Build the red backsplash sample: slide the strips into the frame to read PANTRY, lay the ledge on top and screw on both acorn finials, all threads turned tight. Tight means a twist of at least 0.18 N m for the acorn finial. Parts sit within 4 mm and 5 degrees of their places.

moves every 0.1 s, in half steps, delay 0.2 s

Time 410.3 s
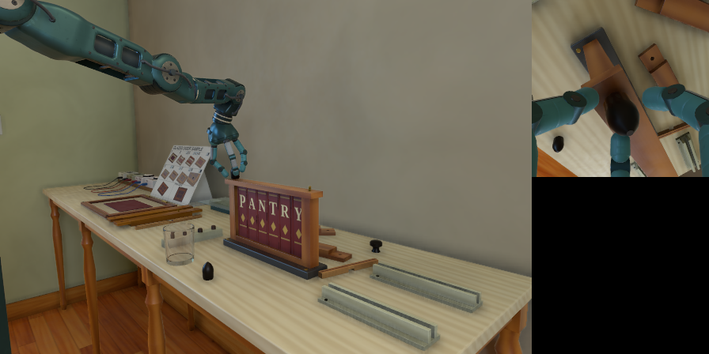C507 R478529535528596505596472493043t500470652i526515652m474515652e439463478

R499500496494376487500
R501500497492376488500
R501500497492376488500
R501500497490374488500
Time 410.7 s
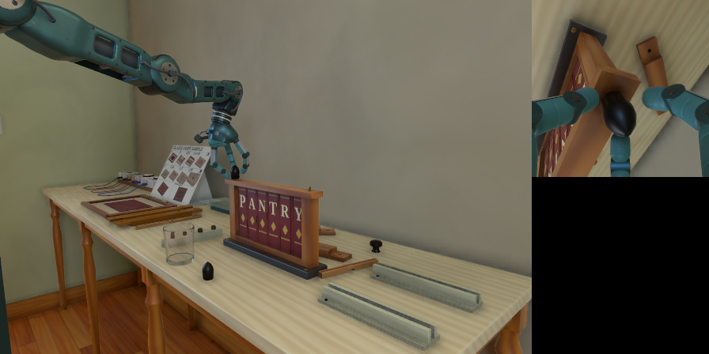C507 R478529535524594524571466562043t500470652i526515652m474515652e438464478

R501500497489374491500
R503498501489374491500
R503500501489374493500
R503502501487374493500
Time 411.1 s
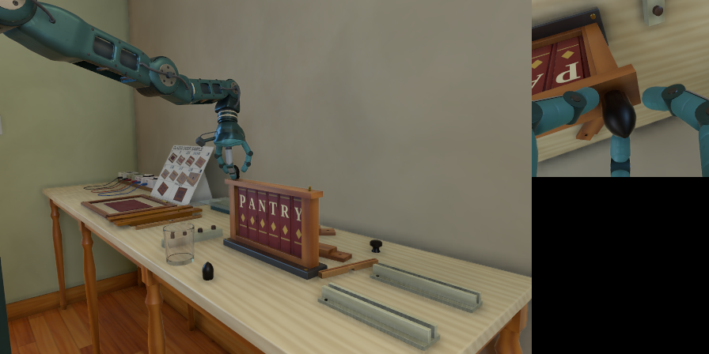C507 R478529535505595532494469595043t500470652i526515652m474515652e437465479

R503500503488374495500
R502500506491374497500
R501500504491376499500
R503502503493376498500
